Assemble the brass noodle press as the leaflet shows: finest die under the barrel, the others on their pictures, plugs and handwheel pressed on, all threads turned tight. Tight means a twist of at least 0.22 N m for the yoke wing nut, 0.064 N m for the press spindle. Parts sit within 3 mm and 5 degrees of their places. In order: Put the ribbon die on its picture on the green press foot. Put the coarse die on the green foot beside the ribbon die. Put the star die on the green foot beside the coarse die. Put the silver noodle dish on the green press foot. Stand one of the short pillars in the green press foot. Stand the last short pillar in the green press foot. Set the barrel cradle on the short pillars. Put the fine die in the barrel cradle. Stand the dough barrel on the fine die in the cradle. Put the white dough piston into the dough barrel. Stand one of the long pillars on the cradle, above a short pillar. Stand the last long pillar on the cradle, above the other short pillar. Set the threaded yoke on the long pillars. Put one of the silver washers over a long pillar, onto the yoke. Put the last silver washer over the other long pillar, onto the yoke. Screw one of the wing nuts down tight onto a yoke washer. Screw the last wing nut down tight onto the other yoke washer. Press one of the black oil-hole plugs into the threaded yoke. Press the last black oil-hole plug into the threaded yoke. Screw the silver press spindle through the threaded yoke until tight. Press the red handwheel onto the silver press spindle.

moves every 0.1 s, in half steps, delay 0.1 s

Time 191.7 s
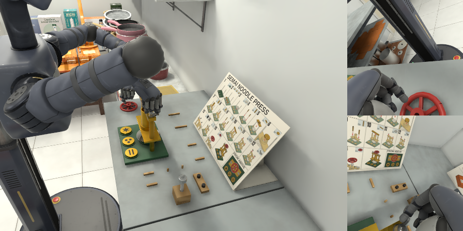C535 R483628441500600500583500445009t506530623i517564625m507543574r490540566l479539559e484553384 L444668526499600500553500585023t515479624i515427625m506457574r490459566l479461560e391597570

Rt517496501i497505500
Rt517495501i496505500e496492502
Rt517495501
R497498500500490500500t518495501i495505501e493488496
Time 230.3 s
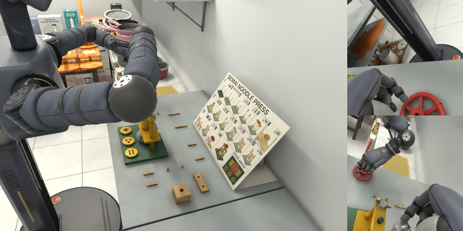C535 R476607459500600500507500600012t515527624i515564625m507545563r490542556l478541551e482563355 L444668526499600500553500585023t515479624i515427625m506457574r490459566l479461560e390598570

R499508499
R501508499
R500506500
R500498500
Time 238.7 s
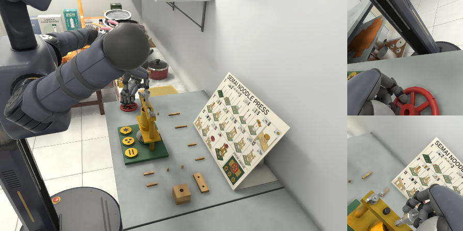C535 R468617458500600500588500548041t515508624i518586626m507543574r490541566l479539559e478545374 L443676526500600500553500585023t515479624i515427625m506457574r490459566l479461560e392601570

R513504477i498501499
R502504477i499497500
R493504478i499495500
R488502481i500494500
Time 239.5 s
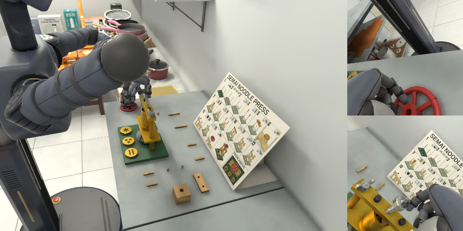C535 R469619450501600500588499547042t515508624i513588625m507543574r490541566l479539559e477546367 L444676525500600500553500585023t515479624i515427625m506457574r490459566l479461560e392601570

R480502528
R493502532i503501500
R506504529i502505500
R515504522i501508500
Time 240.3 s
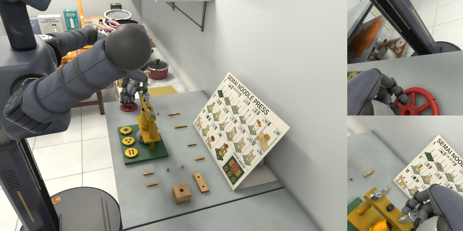C535 R467620458500600500588500548039t515508624i519581626m507543574r490541566l479539559e478545376 L443676526500600500553500585023t515479624i515427625m506457574r490459566l479461560e392601570

R517504475i497505499
R506504476i497501500
R497502479i499495500
R489502482i500494500
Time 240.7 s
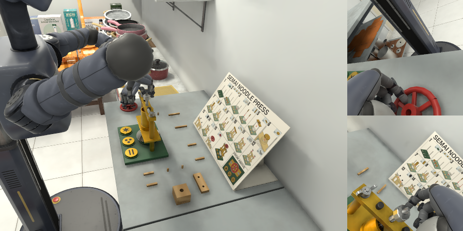C535 R472621453500600500588500548045t515508624i515592625m507543574r490541566l479539559e479548370 L444676525500600500553500585023t515479624i515427625m506457574r490459566l479461560e392601570

R482504484i501493500e493492493
R475504491i501493501
R470504500i501492501
R472502513i502491501
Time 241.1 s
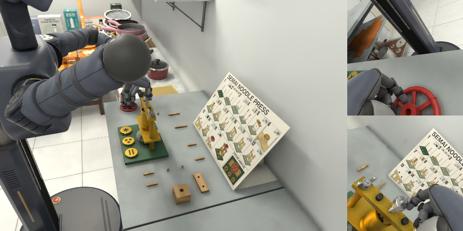C535 R469622450501600500588499547044t515508624i513590624m507543574r490541566l479539559e478547368 L444676525500600500553500585023t515479624i515427625m506457574r490459566l479461560e392601570

R477504525i504493501
R488504532
R502504531i503503500
R504498525i501507500
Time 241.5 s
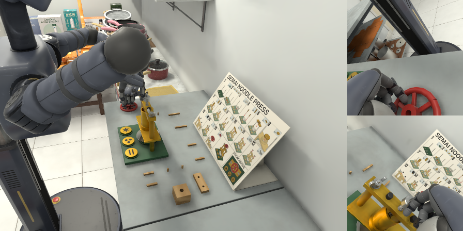C535 R464623453501600500588499547037t515508624i515577625m507543574r490541566l479539559e478545374 L443676526500600500553500585023t515479624i515427625m506457574r490459566l479461560e392601570

R498490517i500509500
R501476511i499510500
R513464506i499508500
R537464504i499502500e494496471
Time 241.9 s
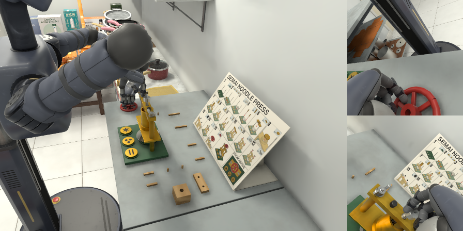C535 R465621457500600500588500547041t515508624i516584625m507543574r490541566l479539559e478545377 L444676526500600500553500585023t515479624i515427625m506457574r490459566l479461560e392601570

R565476505i499499500e503508467
R563490505e506514476
R533498503
R507500501
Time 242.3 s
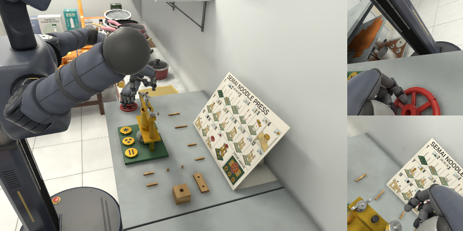C535 R475615458500600500588500547042t515508624i515586625m507543574r490541566l479539559e478546372 L444676526500600500553500585023t515479624i515427625m506457574r490459566l479461560e392601570

hold
hold
R500500500
hold
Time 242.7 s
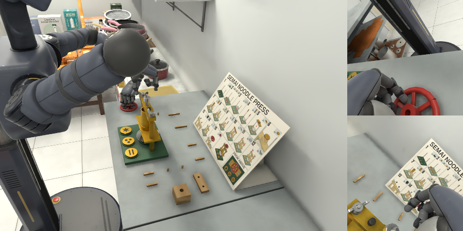C535 R476615458500600500588500547042t515508624i515586625m507543574r490541566l479539559e478546371 L443676526500600500553500585023t515479624i515427625m506457574r490459566l479461560e392601570

L501500501
hold
L500500500
hold
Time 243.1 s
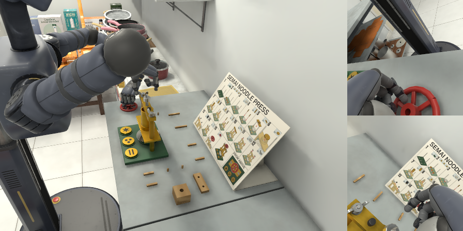C535 R476615458500600500588500547042t515508624i515586625m507543574r490541566l479539559e478546371 L444676526500600500553500585023t515479624i515427625m506457574r490459566l479461560e392601570

hold
Rm500500501
Rt500495501i502506501m499501512
Rt500488501i505513501m498514535
Rt500483499i506514500m499537546
Rt500486498i506512498m501557535
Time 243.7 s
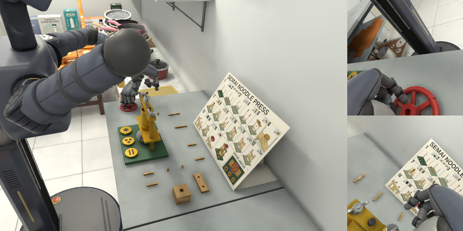C535 R476615458500600500588500547052t515502625i517594627m505545591r490541566l479539559e478546371 L444676526500600500553500585023t515479624i515427625m506457574r490459566l479461560e392601570

Ri504507498m502546515
Rt500496499m501527502
hold
hold
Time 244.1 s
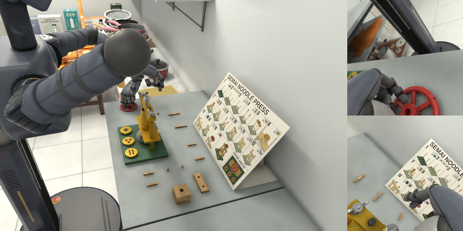C535 R476615458500600500588500547096t515488623i524606624m506602626r490541566l479539559e478546371 L444676526500600500553500585023t515479624i515427625m506457574r490459566l479461560e392601570

R500504500500484500500t500505501i500495501m500496499
R500508500500466500500
R501512499500450500500t500507501i500494501m500495500
R500514497500438500500t500507500i500495500m500494500
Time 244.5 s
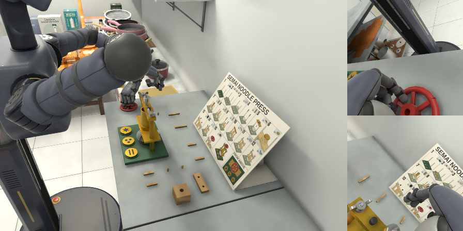C535 R476616459500600500582500558095t515492624i524601625m506602625r490541566l479539559e479548368 L444676526500600500553500585023t515479624i515427625m506457574r490459566l479461560e392601570

R500516500500432500500t500506500i500495500m500494500e509544449
R500516500501430501500t500505500i500496500m500495500e505542456
R500516500501430501500t500506500i500496500m500494500
R500516500500432500500t500506500i500496500m500494500
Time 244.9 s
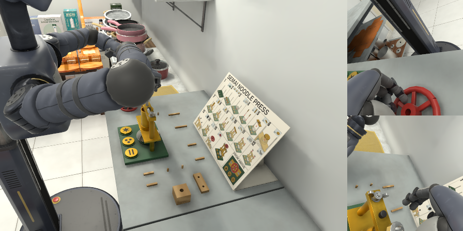C535 R476620458500600500545500589081t515499624i524595626m506595625r490541566l479539559e481558358 L444676526500600500553500585023t515479624i515427625m506457574r490459566l479461560e392601570

R500516500500432500500t500506500i500496500m500495500
R501516499501432499500t500506500i500496500m500495500
R500512500501446499500t500505500i500496500m500495500
R500508500500462500500t500505500i500496500m500495500
